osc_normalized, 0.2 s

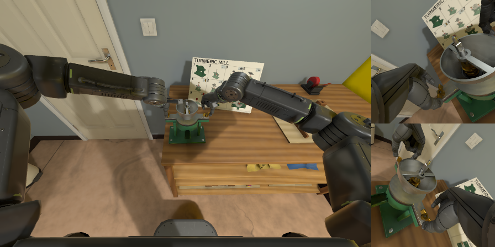R 571 -99 189, 0 -1 -100, 84 54 0, 23, tips 13 14 105, 13 63 106, 5 37 62, -8 34 56, -18 33 50. L 568 85 186, 0 -1 -100, -100 -2 0, 22, tips 10 -16 105, 13 -64 105, 5 -36 62, -8 -34 55, -18 -33 50. Base. Head 0 49. Camera 137 -1 599, 65 0 -76, 0 -100 0

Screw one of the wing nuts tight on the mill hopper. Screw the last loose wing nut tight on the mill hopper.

[-0.001, -0.004, 0.001, 0.003, -0.005, 0.516, 0.43, 0.000, 0.000, 0.000, 0.000, 0.000, 0.000, 0.000, 0.000, 0.000, 0.000, 0.000, 0.000, 0.000, 0.000, 0.000, -0.004, -0.001, -0.061, 0.000, 0.000, 0.000, 0.44, 0.000, 0.000, 0.000, 0.000, 0.000, 0.000, 0.000, 0.000, 0.000, 0.000, 0.000, 0.000, 0.000, 0.000, 0.000, 0.000, 0.000, 0.000, 0.000, 0.000]
